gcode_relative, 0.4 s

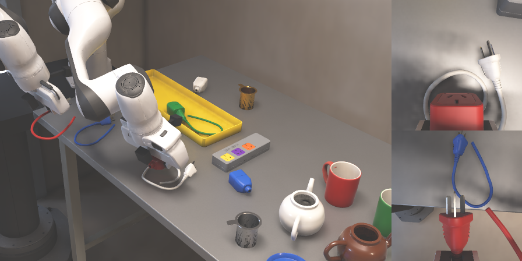R 476 25 123, -6 36 -93, 99 17 0, 10. L 783 192 61, -9 35 -93, 97 25 0, 42. Camera 1733 -436 861, -67 52 -53, 60 80 4

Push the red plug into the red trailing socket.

T1 G91 G1 X0.0 Y0.0 Z0.0 A0.0 B0.0 C0.0 S0.0
T2 G91 G1 X-15.6 Y9.9 Z20.0 A-0.3 B-0.1 C-14.7 S31.7
